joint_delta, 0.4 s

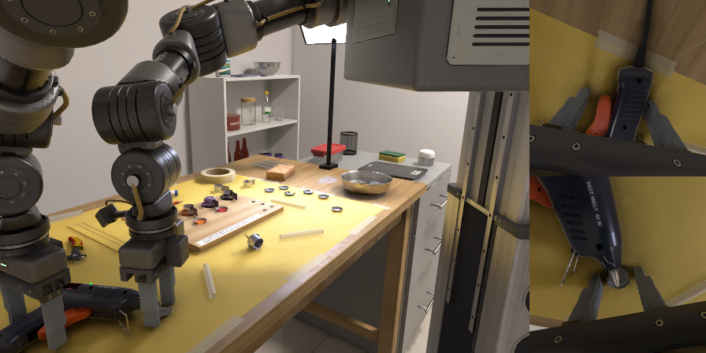R joints 73 -17 -115 64 -65 -6 4, 441 86 14, 0 0 -100, -19 -98 0, 43. L joints 81 5 -126 58 -53 10 31, 593 138 19, 0 0 -100, 88 -48 0, 73. Torso joints 788. Base. Camera 291 580 357, -1 -96 -28, -100 1 0

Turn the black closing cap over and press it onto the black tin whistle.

R534558557609500488537500 L500498499497499502500500 B500500500
